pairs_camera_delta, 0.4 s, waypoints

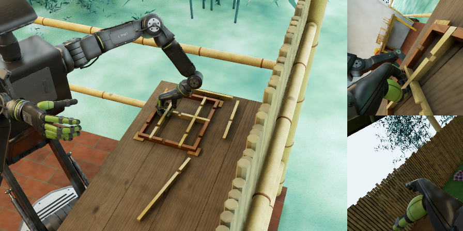R -265 -8 1075, 97 -9 24, 25 52 -82, 96, tips 15 -12 123, 21 106 124, 4 106 125, -13 107 122, -28 104 102. L -38 -6 1813, -19 92 34, 92 29 -26, 6, tips 15 -36 123, 24 -57 125, 6 -57 125, -10 -40 61, -19 -35 60. Base. Camera 1998, -3 -75 -66

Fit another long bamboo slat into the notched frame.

R: position x=+0 y=+0 z=+0 rotation rx=+0.0 ry=+0.0 rz=+0.0 | L: position x=+0 y=+1 z=+1 rotation rx=+0.2 ry=+0.1 rz=-0.1 grip=+4 thumb thumb_x=+0 thumb_y=+4 thumb_z=+0 index index_x=+0 index_y=-3 index_z=+0 middle middle_x=+0 middle_y=-3 middle_z=+0 ring ring_x=+0 ring_y=+0 ring_z=+0 little little_x=+0 little_y=-1 little_z=+0
